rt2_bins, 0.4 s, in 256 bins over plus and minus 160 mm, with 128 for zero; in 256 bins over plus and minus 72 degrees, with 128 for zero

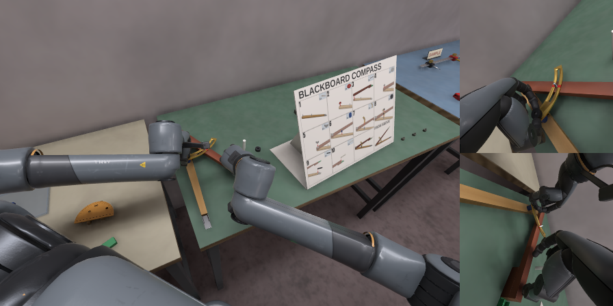R 496 170 49, 53 -13 -84, 36 93 8, 35, tips 17 11 123, 27 82 125, 6 44 75, -13 40 67. L 473 354 33, 0 1 -100, -85 -53 0, 6, tips 17 -29 107, 25 -59 108, 6 -44 71, -13 -41 64. Base. Head 25 49. Camera 119 32 570, 60 28 -75, 42 -91 0

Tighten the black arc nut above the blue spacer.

0 128 128 128 128 128 128 165 128 128 128 128 128 128 128 128 128 128 128 128 130 127 128 128 128 103 245 128 128 128 128 128 128 128 128 125 128 128 126 128 128 128 128 128
